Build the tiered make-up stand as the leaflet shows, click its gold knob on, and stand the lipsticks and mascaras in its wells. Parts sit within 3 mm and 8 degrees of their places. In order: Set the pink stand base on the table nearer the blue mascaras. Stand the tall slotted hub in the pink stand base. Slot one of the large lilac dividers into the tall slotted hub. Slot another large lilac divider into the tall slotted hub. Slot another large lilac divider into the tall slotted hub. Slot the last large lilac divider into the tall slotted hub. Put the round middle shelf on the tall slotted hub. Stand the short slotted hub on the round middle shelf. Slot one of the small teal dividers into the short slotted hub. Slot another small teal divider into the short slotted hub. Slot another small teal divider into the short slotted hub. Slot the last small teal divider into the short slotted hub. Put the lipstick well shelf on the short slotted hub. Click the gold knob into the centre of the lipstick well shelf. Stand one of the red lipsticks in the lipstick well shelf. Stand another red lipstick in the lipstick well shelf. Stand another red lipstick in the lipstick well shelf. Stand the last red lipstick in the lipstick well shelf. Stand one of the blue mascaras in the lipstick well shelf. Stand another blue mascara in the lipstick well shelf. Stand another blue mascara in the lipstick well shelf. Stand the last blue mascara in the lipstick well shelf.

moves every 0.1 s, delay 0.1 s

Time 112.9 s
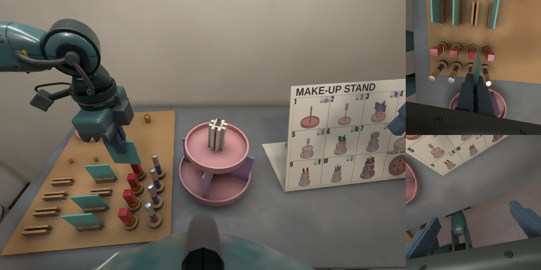C545 R589546297500600500599499484110e634525248 L458577316499600500506500600003e391512285

L547477508500507500500e540484523
L548478507500507499500e542486520
L548478507500507499500e542487516
L548477507500507500500
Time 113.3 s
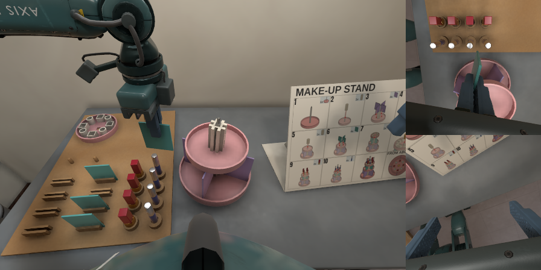C545 R589546297500600500599500484110e634525248 L479567319499600500516500599003e409505295

L547477508500507500500
L548477508501507499500
L547478507501507499500
L546478507500506500500
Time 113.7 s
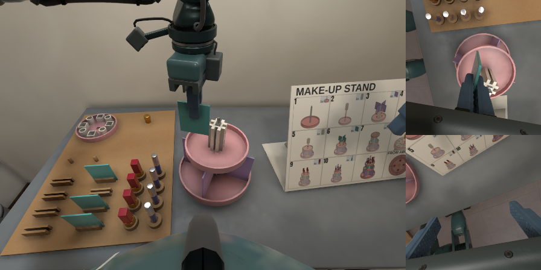C545 R589546297500600500599500484110e634525248 L499557323499600500526500597003e428501300

L544481507500506500500
L537494506500505500500
L526508504501504500500
L514515503e512505502
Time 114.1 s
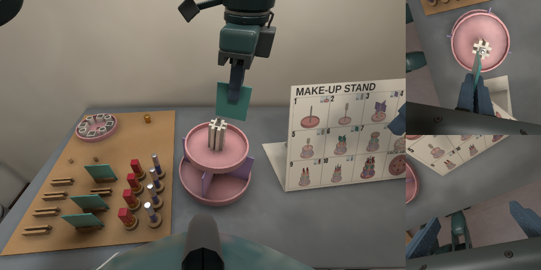C545 R589546297500600500599500484110e634525248 L518550325499600499534501594003e447500302

L505515501500501499500e503503502
L501510500
hold
hold
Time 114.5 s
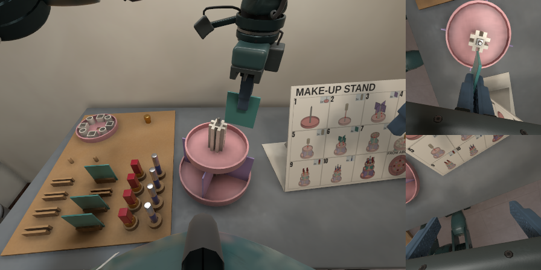C545 R589546297500600500599500484110e634525248 L522556326500600500536500593003e450502303

hold
hold
L500504500
L500509500
L500510500
